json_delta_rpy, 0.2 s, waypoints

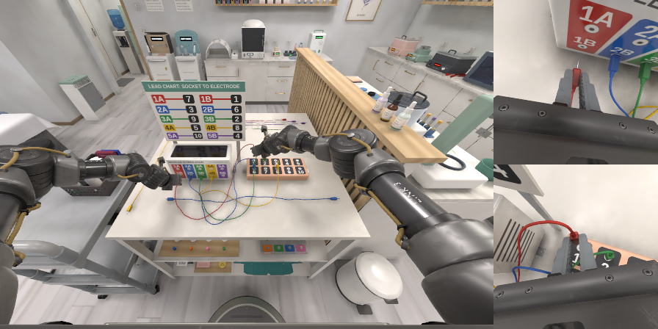R 798 -45 125, 61 35 -71, 50 -87 1, 12. L 648 350 48, 54 1 -84, 1 -100 0, 12. Base. Head 0 45. Camera 132 0 692, 71 0 -71, 0 -100 0

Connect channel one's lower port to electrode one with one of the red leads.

{"right": {"position": {"x": -0.3, "y": -0.6, "z": -25.1}, "rotation": {"roll": 1.5, "pitch": -2.5, "yaw": 0.5}, "grip": 0.00}, "left": {"position": {"x": -0.5, "y": 0.3, "z": 0.2}, "grip": 0.00}, "head": {"pan": 0.1, "tilt": 0.0}}
